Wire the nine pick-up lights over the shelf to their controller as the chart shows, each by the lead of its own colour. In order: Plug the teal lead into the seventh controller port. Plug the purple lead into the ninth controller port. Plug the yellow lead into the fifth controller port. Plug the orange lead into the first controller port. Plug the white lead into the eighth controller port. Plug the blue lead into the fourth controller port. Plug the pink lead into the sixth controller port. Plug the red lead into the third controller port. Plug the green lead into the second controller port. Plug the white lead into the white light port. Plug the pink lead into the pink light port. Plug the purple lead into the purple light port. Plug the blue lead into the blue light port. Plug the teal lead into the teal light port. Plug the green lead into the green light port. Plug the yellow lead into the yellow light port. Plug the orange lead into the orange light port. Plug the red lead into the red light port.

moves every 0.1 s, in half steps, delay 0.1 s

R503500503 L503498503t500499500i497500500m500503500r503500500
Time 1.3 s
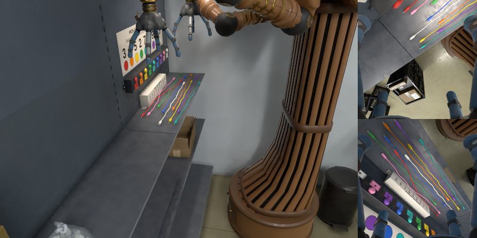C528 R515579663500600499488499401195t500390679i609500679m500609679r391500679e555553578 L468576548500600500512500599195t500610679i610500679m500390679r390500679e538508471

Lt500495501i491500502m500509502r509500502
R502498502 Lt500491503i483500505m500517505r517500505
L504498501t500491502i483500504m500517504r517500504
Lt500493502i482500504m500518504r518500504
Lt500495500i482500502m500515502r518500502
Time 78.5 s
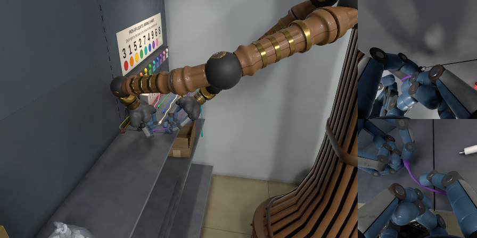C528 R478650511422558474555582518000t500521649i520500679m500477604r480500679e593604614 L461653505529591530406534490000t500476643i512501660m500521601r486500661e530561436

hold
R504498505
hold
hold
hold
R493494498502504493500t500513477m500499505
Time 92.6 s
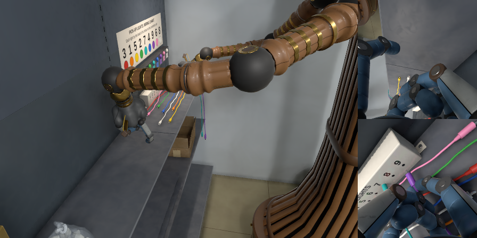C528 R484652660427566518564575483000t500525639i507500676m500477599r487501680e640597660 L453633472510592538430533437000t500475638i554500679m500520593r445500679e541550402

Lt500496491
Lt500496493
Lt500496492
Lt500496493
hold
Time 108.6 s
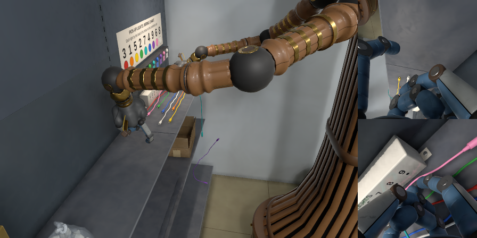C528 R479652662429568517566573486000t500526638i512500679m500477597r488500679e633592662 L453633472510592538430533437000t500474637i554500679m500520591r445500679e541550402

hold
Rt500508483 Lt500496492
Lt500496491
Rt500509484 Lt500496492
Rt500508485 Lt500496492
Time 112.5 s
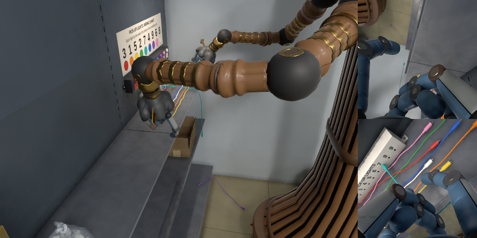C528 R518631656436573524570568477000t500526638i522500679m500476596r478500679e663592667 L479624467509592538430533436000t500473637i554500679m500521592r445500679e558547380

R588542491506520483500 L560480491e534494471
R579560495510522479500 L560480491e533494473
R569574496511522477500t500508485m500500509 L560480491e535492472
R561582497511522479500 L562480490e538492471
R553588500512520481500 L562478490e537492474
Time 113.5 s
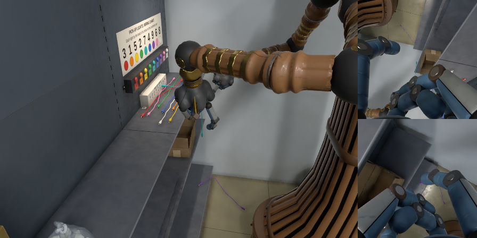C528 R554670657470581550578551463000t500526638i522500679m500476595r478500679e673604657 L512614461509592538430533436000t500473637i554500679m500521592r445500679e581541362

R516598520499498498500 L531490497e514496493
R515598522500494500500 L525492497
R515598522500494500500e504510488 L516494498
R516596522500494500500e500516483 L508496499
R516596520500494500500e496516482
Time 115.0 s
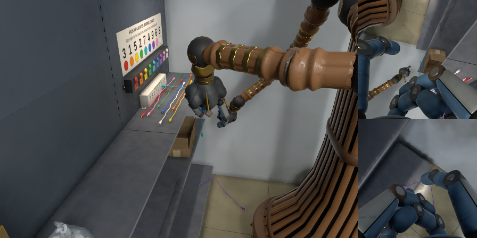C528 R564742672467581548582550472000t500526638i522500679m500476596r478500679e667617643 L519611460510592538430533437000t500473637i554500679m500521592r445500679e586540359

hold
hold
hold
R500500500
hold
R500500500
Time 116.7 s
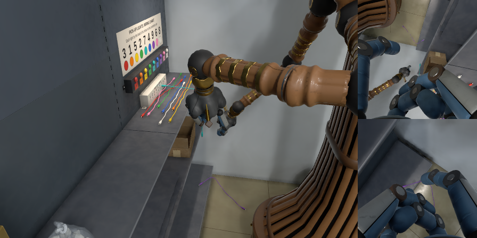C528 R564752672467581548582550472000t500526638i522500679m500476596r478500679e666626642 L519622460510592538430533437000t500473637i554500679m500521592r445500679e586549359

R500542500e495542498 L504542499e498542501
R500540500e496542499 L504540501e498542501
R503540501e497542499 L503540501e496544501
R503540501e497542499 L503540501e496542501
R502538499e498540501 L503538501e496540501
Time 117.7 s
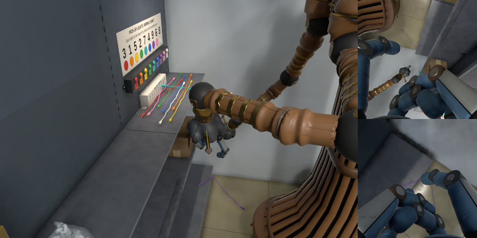C528 R564776672467581548582550472000t500526638i522500679m500476595r478500679e665649642 L519646460510592538430533437000t500473637i554500679m500521592r445500679e586572359

R503542501e496542499 L503540501e496542501
R500538500e498540501 L502538499e498542501
R500536500e498540501 L502536499e498540501
R503538501e497540499 L503538501e496540501
R503538501e497540499 L503538501e496540501
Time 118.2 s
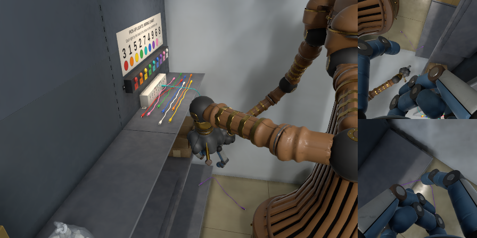C528 R564787672467581548582550472000t500526637i522500679m500476596r478500679e665660642 L519657460510592538430533437000t500473637i554500679m500521592r445500679e586584359

R500538500e498540501 L503536501e496540501
R500540500e496542499 L502538499e498542501
R502540499e497540499 L502538499e498542501
R502538499e497540499 L503538501e496540501
R502538499e497540499 L503538501e496540501
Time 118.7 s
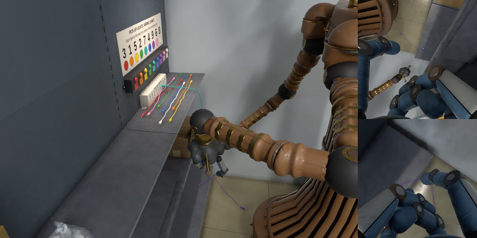C528 R564799672467581548582550472000t500526638i522500679m500476595r478500679e665671642 L519668459510592538430533437000t500473637i554500679m500521592r445500679e586595359

R500536500e498538501 L503536501e496538501
R501530502e501536504 L503528501e496534501
R501520502e504530505 L503520501e496526501
R502510499e501516504 L502510499
R502504499e496504501
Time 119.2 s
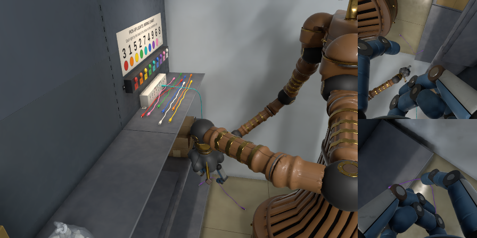C528 R564807673467581548582550472000t500526637i522500679m500476596r478500679e666681643 L520676460510592538430534437000t500473637i554500679m500521592r445500679e586605359

Re495500498
hold
hold
hold
L503500501
R503506501e497508499 L503506501e496508501
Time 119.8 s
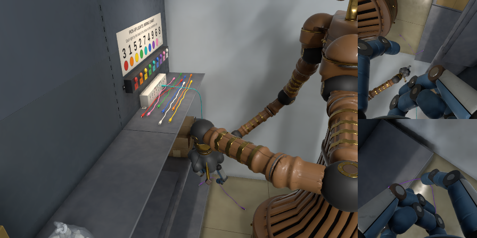C528 R564807672467581548582550472000t500526637i522500679m500476595r478500679e666682643 L519676460510592538430533437000t500473637i554500679m500522592r445500679e586605359

R501516502e497518499 L503516501e496518501
R500524500e497526499 L503524501e496528501
R500532500e498534501 L500530500e498534501
R502540499e498540501 L500538500e498540501
R503546501e495544498 L503546501e498546501
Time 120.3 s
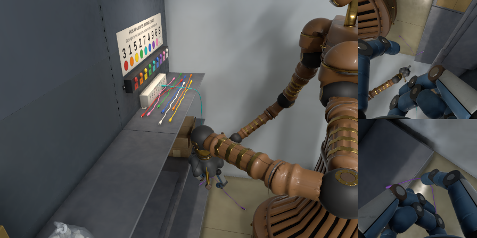C528 R564814672467581548582550472000t500526637i522500679m500476595r478500679e666687642 L519683460510592538430533437000t500473637i554500679m500522592r445500679e586610359

R501550502e492544495 L503550501e499548503
R500548500e492544495 L502548499e499548503
R500540500e497542497 L503542501e498544501
R502538499e497540499 L503538501m500500509e498540501
R502536499e498538501 L503534501e498538501
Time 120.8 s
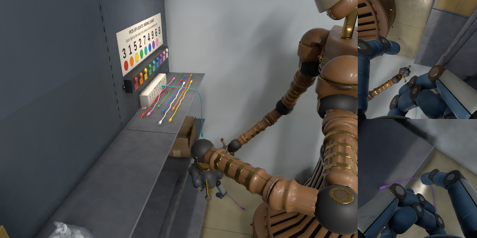C528 R564827673467581548582550472000t500526637i522500679m500476595r478500679e665699642 L519696460510592538430533437000t500473637i554500679m500522591r445500679e586623359

R500536500e498538501 L502534499e498536501
R500538500e497540499 L502538499e498538501
R502538499e498540501 L503538501m500500510e498540501
R502540499e498540501 L503538501e496542501
R501538502e498540501 L503538501e496542501
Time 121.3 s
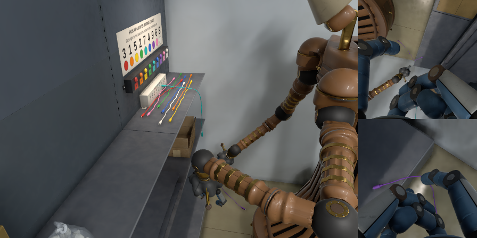C528 R564837672467581548582550472000t500526637i522500679m500476595r478500679e665710642 L520707460510592538430533437000t500473637i554500679m500522592r445500679e586634359

R500540500e497542499 L501540502e498542501
R500542500e497542499 L502540499e498542501
R500538500e498542501 L502538499e498542501
R501538502e500540500 L503538501e498540501
R502540499e497540499 L503538501e496540501
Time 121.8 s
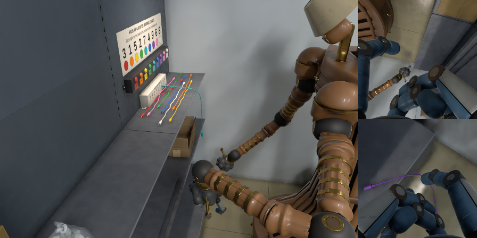C528 R564850673467581548582550472000t500526637i522500679m500476595r478500679e665724642 L520720460510592538430533437000t500473637i554500679m500522592r445500679e586648359

R502540499e497540499 L500538500e498542501
R500538500e497540499 L500538500e498540501
R500538500e497540499 L503538501e498540501
R500538500e497540499 L503538501e498540501
R500538500e498540501 L502536499e498540501
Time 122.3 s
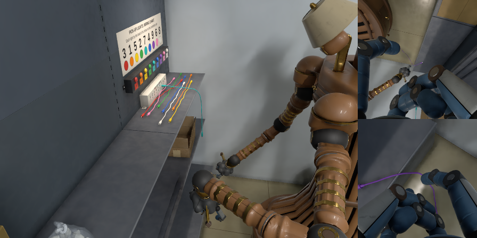C528 R564860673467581548582550472000t500526637i522500679m500476595r478500679e665733642 L520730460510592538430533437000t500473637i554500679m500522592r445500679e586657359

R502538499e498540501 L502536499e498540501
R502538499e500540500 L501538502e498540501
R500534500e501538502 L501534502e496536501
R500526500e504536505 L502524499e498532501
R501516502e504524505 L502514499
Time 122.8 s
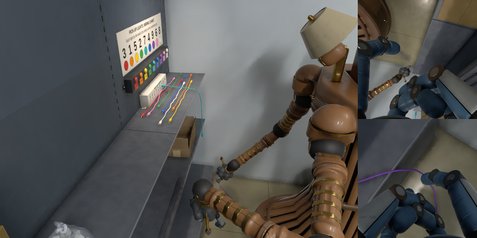C528 R564870672467581548582550472000t500526637i522500679m500476595r478500679e665744642 L519740460510592538430534437000t500473637i554500679m500522592r445500679e586667359

Re498510501 L502508499
R500502500
hold
L501500502
hold
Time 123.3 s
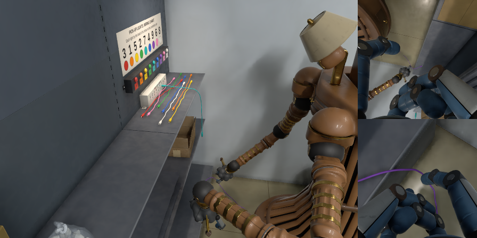C528 R564872673467581548582550472000t500526637i522500679m500476595r478500679e666747643 L520742459510592538430533437000t500473637i554500679m500522592r445500679e586670359

hold
R495510508503498497500
R488524519506494493500 L502498499
R482534526509494495500
R481538528507496495500
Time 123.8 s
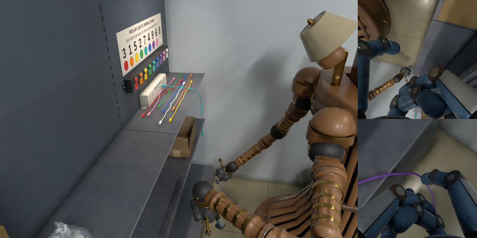C528 R561877677468581550585548477000t500526637i522500679m500476595r478500679e658748641 L520741460510592538430533437000t500473637i554500679m500522591r445500679e586670359

R485534523505498496500
R491524516
R495512508
R499504503
R500500500
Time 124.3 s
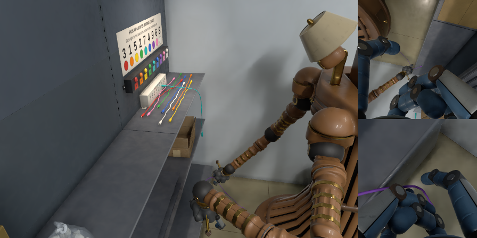C528 R559883681470580552586547478000t500526637i522500679m500476594r478500679e650749638 L520741460510592538430533437000t500473637i554500679m500522592r445500679e586670359

hold
Ri495500500r505500500
Ri493500500r507500500
Ri493500500r507500500
Ri490500498r509500498
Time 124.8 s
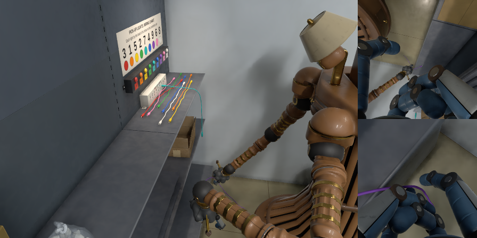C528 R559883681469580552586547478000t500526637i518500680m500476595r482500679e650749638 L520741460510592538430533437000t500473637i554500679m500522592r445500679e586670359

Ri489500496r511500496
Ri489500495r511500495
Rr508500496
hold
hold
Rt500508486
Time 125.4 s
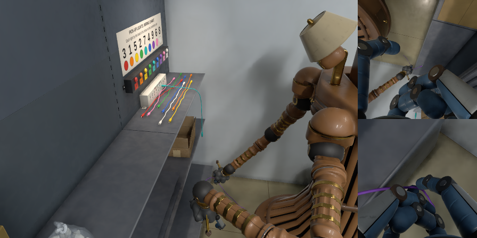C528 R559883681469580552586547478000t500526637i510500678m500476595r490500677e650749638 L520742460510592538430533437000t500473637i554500679m500522592r445500679e586670359

Rt500508485
hold
Rt500508484
hold
R502482495t500508486
R507458489
R508442486e551488528
R508436480e551486528
R510434475t500508484e546482526
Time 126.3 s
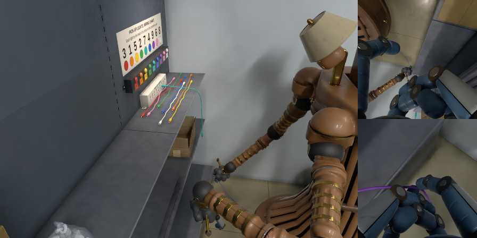C528 R560875678469580552586547478000t500527638i510500678m500476595r490500677e657747642 L520742460510592538430534437000t500473637i554500679m500522592r445500679e586670359

R512434474500500500500
R511436471
R510436469t500508486
R511436466
R511438466t500508486e528488513
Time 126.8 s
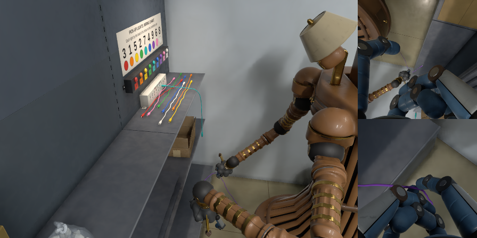C528 R563856670469580551586547479000t500526638i509500678m500477596r490500677e669742649 L520742460510592538430534437000t500473637i554500679m500522592r445500679e586670359

R511438466e527490509
R511438466t500508484e522488509
R510446469
R506458476
R504474488t500508486
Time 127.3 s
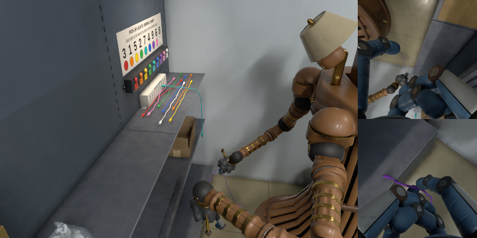C528 R566840660469580551586547479000t500526638i509500678m500477596r490500677e677738652 L520741460510592538430533437000t500473637i554500679m500522592r445500679e586670359

hold
Rt500508486
hold
Rt500508484
hold
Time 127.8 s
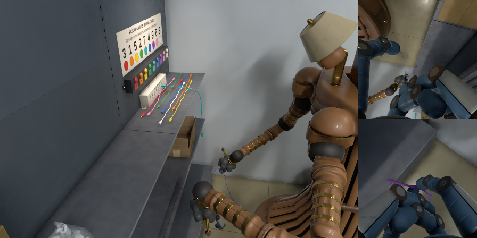C528 R566837659469580551586547478000t500527638i509500678m500476595r490500677e677737653 L520742460510592538430533437000t500473637i554500679m500522592r445500679e586670359

R502498499
R502494499t500507486 L503494501
R500486500e501490497 L503486501e498486501
R500478500t500508486e501480496 L500476500e498476501
R501470502e499470498 L500468500e498468501
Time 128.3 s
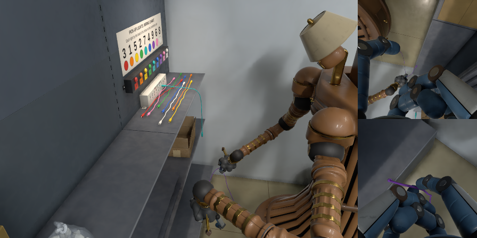C528 R566835659469580551586547479000t500526638i509500678m500477595r490500677e678736653 L520740460510592538430533437000t500473637i554500679m500522592r445500679e586669359

R500462500t500508484e498464501 L502462499e498464501
R500454500e499458503 L502452499e498460501
R502450499e499456504 L502448499e498458501
R503454501t500508486e501458502 L503454501e498460501
R500458500e500460500 L503458501e496460501
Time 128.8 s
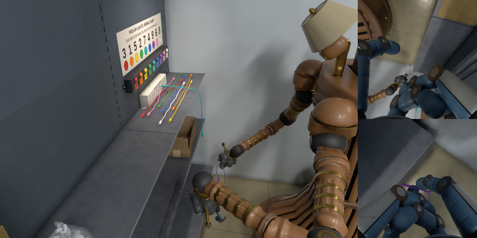C528 R566824659469580552586547478000t500526637i509500678m500477595r490500677e678726653 L520729459510592538430533437000t500473637i554500679m500522592r445500679e586658359

R500458500t500508486e498460501 L501458502e496460501
R500462500e497462499 L500462500e498462501
R500462500t500508485e499462498 L502462499e498462501
R500458500t500508484e500460500 L502458499e498460501
R503458501e498460501 L503458501e498460501
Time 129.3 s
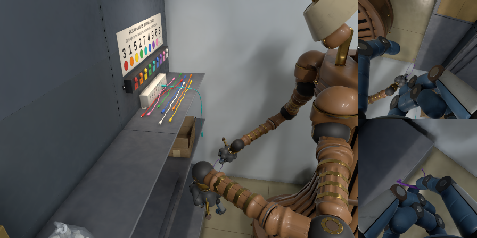C528 R566813659469580551586547478000t500527638i509500678m500476595r490500677e678715653 L519718460510592538430533437000t500473637i554500679m500522592r445500679e586647359

R503458501t500507487e498460501 L503458501e498462501
R500460500e497460499 L503458501e498462501
R500458500e497460499 L502458499e498460501
R500460500t500508486e497460499 L502460499e498460501
R502460499t500508484e498460501 L500458500e496460501
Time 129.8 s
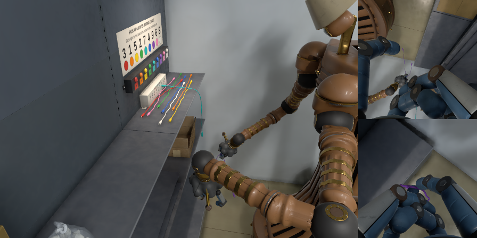C528 R566801659469580551586547478000t500527638i509500678m500476595r490500677e678703653 L520706460510592538430533437000t500473637i554500679m500522591r445500679e586636359

R502460499e499462498 L501460502e496462501
R501460502e499462498 L503460501e498462501
R500460500t500508486e498460501 L503458501e498460501
R502460499e498460501 L502458499e498460501
R502458499t500508486e500460500 L502458499e498460501
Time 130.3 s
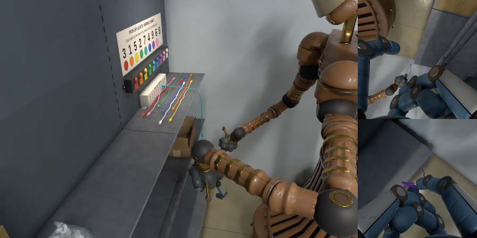C528 R566790659469580551586547478000t500527638i509500678m500477595r490500677e678692653 L520695460510592538430533437000t500473637i554500679m500522591r445500679e586624359

R500458500e498460501 L502458499e498462501
R500460500t500508485e498462501 L503460501e498462501
R503460501t500508484e500462500 L503460501e496462501
R503460501e499462498 L503460501e496462501
R500464500t500507487e497462499 L503462501e496464501
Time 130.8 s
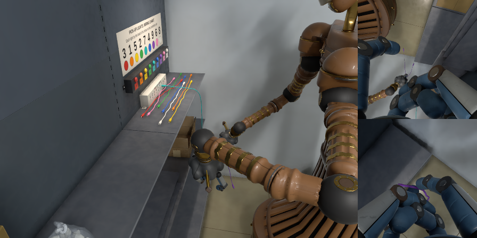C528 R566778659469580552586547478000t500526638i509500678m500477595r490500677e678679653 L520683460510592538430533437000t500473637i554500679m500522591r445500679e586611359

R500470500e497466497 L502468499e496466501
R502476499e496472495 L500476500e499472503
R503486501t500508486e499482496 L501486502e498484501
Rt500508484 L503494501
hold
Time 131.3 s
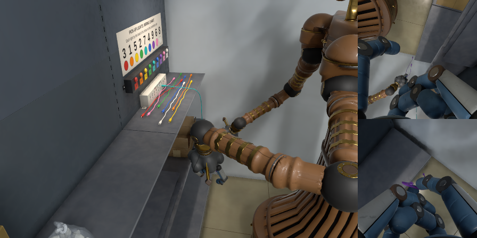C528 R566772659469580552586547478000t500527638i509500678m500476595r490500677e678673653 L519677460510592538430533437000t500473637i554500679m500522591r445500679e586605359

hold
Rt500507487
hold
Rt500508486
hold
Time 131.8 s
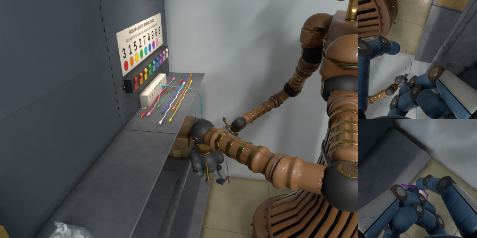C528 R566772659469580552586547478000t500526638i509500678m500476595r490500677e678673653 L520677460510592538430533437000t500473637i554500679m500522591r445500679e586605359

R500494500t500508485 L502494499
R502488499t500508484e498492501 L502488499e498492501
R502480499e497482499 L503480501e496482501
R503472501t500507487e497472499 L503470501e496472501
R500464500e497464499 L503462501e496466501
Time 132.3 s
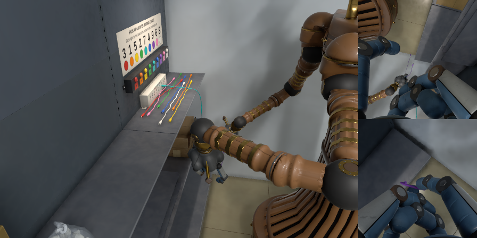C528 R566769659469580552586547478000t500526638i509500678m500477595r490500677e678671653 L520674460510592538430533437000t500473637i554500679m500522591r445500679e586603359

R500456500e498458501 L502456499e496460501
R502450499t500508486e499456503 L500450500e496456501
R503448501t500508485e499456504 L501448502e496456501
R503454501t500508484e499458503 L503454501e496458501
R500460500e497460499 L503458501e498460501
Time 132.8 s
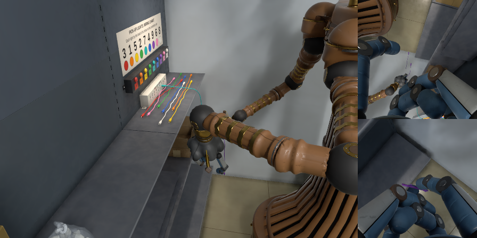C528 R566757659469580552586547478000t500527638i509500678m500476595r490500677e678659653 L519662460510592538430533437000t500473637i554500679m500522591r445500679e586591359

R500456500t500507487e497458499 L502456499e498458501
R501454502e498458501 L502454499e498458501
R503460501e498460501 L503458501e498460501
R502460499t500508486e498460501 L503458501e498462501
R502460499t500508485e497460499 L503460501e498462501
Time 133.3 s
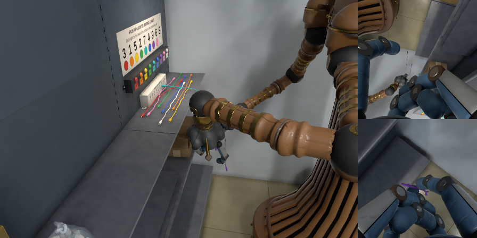C528 R566745659469580551586547478000t500527638i509500678m500476595r490500677e678647653 L519650460510592538430533437000t500473637i554500679m500522591r445500679e586580359

R502458499t500508484e497460499 L503458501e498460501
R502456499e498460501 L502456499e498458501
R501458502t500507487e498460501 L502458499e498460501
R501462502e497462499 L503460501e498462501
R502460499e497462499 L503460501e496462501
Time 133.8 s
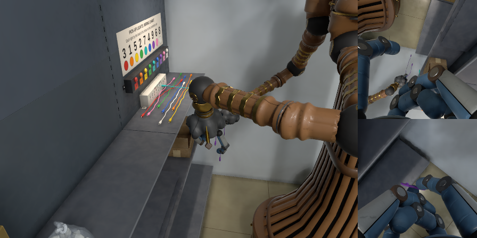C528 R566734659469580552586547478000t500527638i509500678m500477595r490500677e678636653 L519639460510592538430533437000t500473637i554500679m500522591r445500679e586568359

R502458499t500508486e498460501 L503458501e496460501
R503458501t500508485e498460501 L503456501e498460501
R503460501t500508484e497462499 L503458501e498462501
R502460499e497462499 L504460499e498462501
R500460500t500507487e497462499 L504460499e498462501
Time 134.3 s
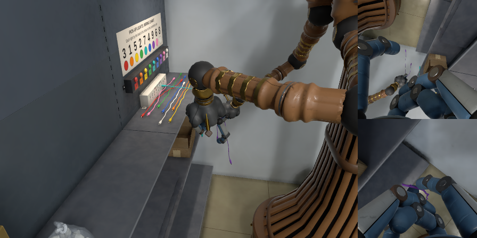C528 R566722659469580552586547478000t500526637i509500678m500477595r490500677e678623653 L519626460510592538430533437000t500473637i554500679m500523591r445500679e586555359

R500460500e497462499 L503460501e496462501
R503460501e497462499 L503460501e496462501
R503460501t500508486e498460501 L503460501e496460501
R502462499t500508485e497462499 L503462501e496462501
R502468499t500508484e496464495 L503468501e496466501
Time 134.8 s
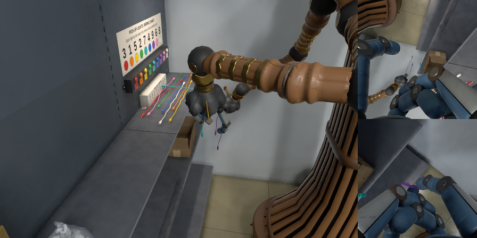C528 R566711659469580551586547478000t500527638i509500678m500476595r490500677e678612653 L519616460510592538430533437000t500473637i554500679m500523591r445500679e586544359

R503478501e496472495 L502476499e497474503
R503488501t500507487e497484497 L502486499e496484501
R502494499 L503494501
hold
Rt500508486
